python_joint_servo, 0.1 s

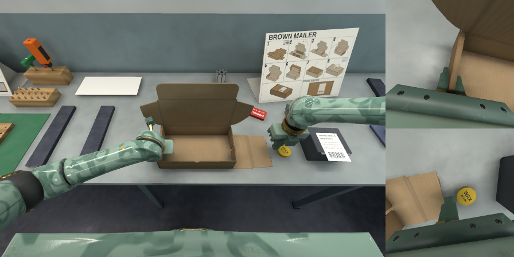R joints 90 52 -123 96 99 -63 64, 434 -324 38, 0 0 -100, 1 -100 0, 0. L joints 39 31 -71 107 44 -96 99, 439 121 21, 47 1 -88, 0 -100 -1, 9. Torso joints 375. Base. Head 0 55. Camera 123 -1 601, 57 0 -82, 0 -100 0
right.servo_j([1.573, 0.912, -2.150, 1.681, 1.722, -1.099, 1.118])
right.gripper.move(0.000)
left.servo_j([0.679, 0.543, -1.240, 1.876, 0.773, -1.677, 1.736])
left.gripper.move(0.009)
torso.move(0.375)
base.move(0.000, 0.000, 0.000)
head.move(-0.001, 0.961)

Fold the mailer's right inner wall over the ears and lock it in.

right.servo_j([1.571, 0.908, -2.149, 1.677, 1.721, -1.098, 1.114])
left.servo_j([0.672, 0.541, -1.252, 1.853, 0.722, -1.641, 1.734])
left.gripper.move(0.000)
